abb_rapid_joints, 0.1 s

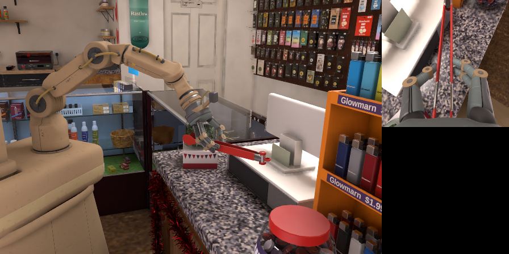R joints 74 45 66 -44 41 135, 135 -525 141, -14 -66 -74, -96 28 -6, 23, tips 0 -20 121, 10 18 122, -10 18 122. Torso joints 540. Camera -626 -807 423, 87 41 -28, 43 -90 1
MoveAbsJ [73.9,45.2,66.2,-44.5,40.6,135.3], vmax, fine, tool0;
g_MoveTo 23.0;
Set_thumb [0.0,-19.5,121.2];
Set_index [9.7,18.0,122.3];
Set_middle [-9.7,17.7,122.0];
Set_torso [540.1];

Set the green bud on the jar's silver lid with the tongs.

MoveAbsJ [70.9,42.0,60.8,-43.7,49.5,129.6], vmax, fine, tool0;
g_MoveTo 8.2;
Set_thumb [0.0,-12.2,118.7];
Set_index [9.7,11.2,120.4];
Set_middle [-9.7,11.0,120.1];
